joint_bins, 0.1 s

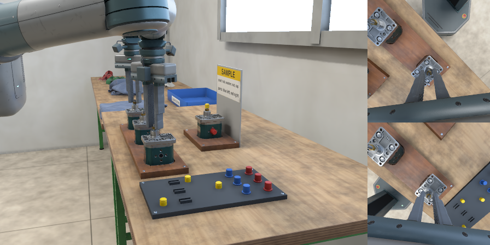R joints 102 44 -100 126 96 -84 -133, 486 -188 127, 0 0 -100, 55 -84 0, 22. L joints 101 45 -99 126 -85 85 133, 486 192 127, 0 0 -100, -79 61 0, 22. Torso joints 722. Base. Camera 310 -1114 368, 26 93 -25, 96 -27 -1

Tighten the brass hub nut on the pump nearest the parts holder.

129 128 126 128 128 129 168 0 127 128 129 128 127 128 88 0 129 128 128 128
